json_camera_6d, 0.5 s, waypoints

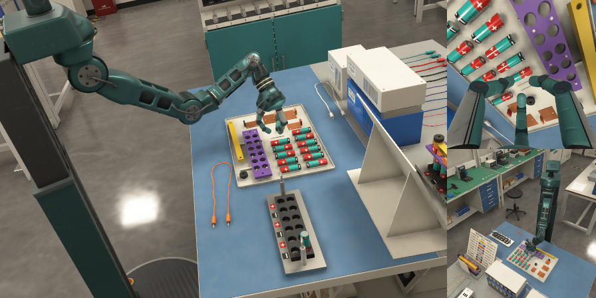R 183 -73 1461, 22 81 55, -55 -37 75, 31, tips 0 -23 152, 21 12 153, -20 12 153. Base. Camera 880, -18 -80 -57
{"arm": {"position": [0.183, -0.073, 1.461], "rotation": [-0.808, 0.464, -0.364, -0.549, -0.366, 0.751], "gripper": 0.031, "thumb": [0.000, -0.023, 0.152], "index": [0.021, 0.012, 0.153], "middle": [-0.020, 0.012, 0.153]}, "base": [0.000, 0.000, 0.000]}

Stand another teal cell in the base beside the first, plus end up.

{"arm": {"position": [0.175, -0.046, 1.480], "rotation": [-0.808, 0.421, -0.412, -0.559, -0.326, 0.763], "gripper": 0.031, "thumb": [0.000, -0.024, 0.152], "index": [0.021, 0.012, 0.153], "middle": [-0.020, 0.012, 0.153]}, "base": [0.000, 0.000, 0.000]}
